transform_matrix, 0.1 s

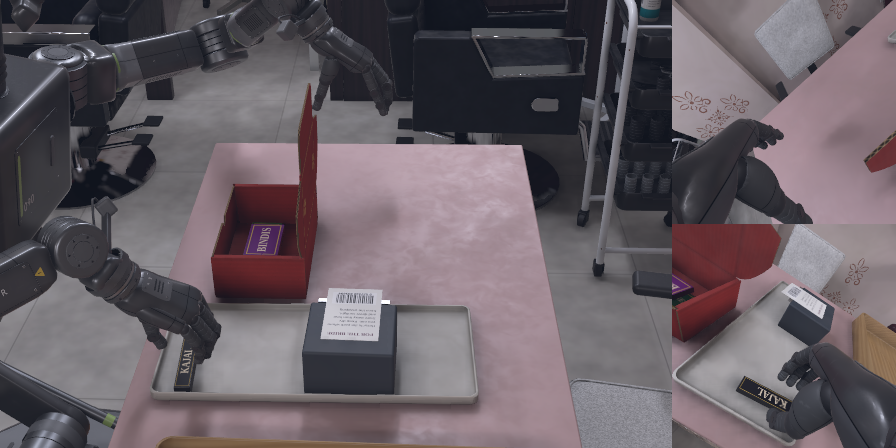R 416 -267 59, -3 17 -98, 99 17 0, 38, tips 15 20 124, 21 73 126, 4 73 125, -12 74 121, -27 76 109. L 563 278 157, 0 0 -100, -100 0 0, 96, tips 15 12 123, 21 -106 124, 4 -106 125, -13 -107 122, -28 -104 102. Base. Camera 824 -1255 908, -16 83 -54, 98 17 -3
right matrix: -0.166 0.986 -0.032 0.416 0.970 0.169 0.174 -0.267 0.177 -0.002 -0.984 0.059; gripper: 0.038; thumb: 0.015 0.020 0.124; index: 0.021 0.073 0.126; middle: 0.004 0.073 0.125; ring: -0.012 0.074 0.121; little: -0.027 0.076 0.109
left matrix: 0.001 -1.000 -0.002 0.563 -1.000 -0.001 -0.001 0.278 0.001 0.002 -1.000 0.157; gripper: 0.096; thumb: 0.015 0.012 0.123; index: 0.021 -0.106 0.124; middle: 0.004 -0.106 0.125; ring: -0.013 -0.107 0.122; little: -0.028 -0.104 0.102
base: 0.000 0.000 0.000

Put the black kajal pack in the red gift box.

right matrix: -0.166 0.986 -0.031 0.419 0.970 0.169 0.175 -0.266 0.178 -0.001 -0.984 0.046; thumb: 0.015 0.020 0.125; little: -0.027 0.076 0.110
left matrix: 0.001 -1.000 -0.003 0.563 -1.000 -0.001 -0.002 0.278 0.002 0.003 -1.000 0.157
